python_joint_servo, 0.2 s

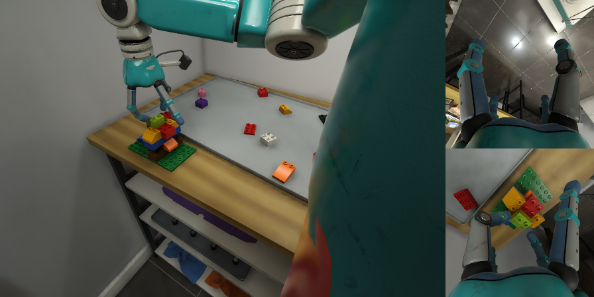R joints 35 41 -27 81 50 -98 -64, 492 -360 117, -1 -2 -100, 4 100 -2, 41, tips 0 -28 123, 84 0 118, 0 27 122, -82 0 119. L joints -55 49 40 137 -113 93 -88, 99 518 185, 0 0 -100, 0 -100 0, 126, tips 0 73 123, 73 0 123, 0 -73 123, -73 0 123. Torso joints 591. Base. Head -58 40. Camera 121 -72 375, 41 -65 -64, -85 -53 0
right.servo_j([0.617, 0.711, -0.478, 1.417, 0.871, -1.714, -1.109])
right.gripper.move(0.041)
right.move_thumb(0.000, -0.028, 0.123)
right.move_index(0.084, 0.000, 0.118)
right.move_middle(0.000, 0.027, 0.122)
right.move_ring(-0.082, 0.000, 0.119)
left.servo_j([-0.955, 0.862, 0.699, 2.397, -1.975, 1.629, -1.528])
left.gripper.move(0.126)
left.move_thumb(0.000, 0.073, 0.123)
left.move_index(0.073, 0.000, 0.123)
left.move_middle(0.000, -0.073, 0.123)
left.move_ring(-0.073, 0.000, 0.123)
torso.move(0.591)
base.move(0.000, 0.000, 0.000)
head.move(-1.011, 0.697)

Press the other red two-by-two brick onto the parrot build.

right.servo_j([0.566, 0.771, -0.402, 1.504, 0.899, -1.773, -0.980])
right.gripper.move(0.045)
right.move_thumb(0.000, -0.030, 0.123)
right.move_index(0.093, 0.000, 0.111)
right.move_middle(0.000, 0.028, 0.122)
right.move_ring(-0.092, 0.000, 0.112)
left.servo_j([-0.957, 0.861, 0.700, 2.400, -1.976, 1.629, -1.527])
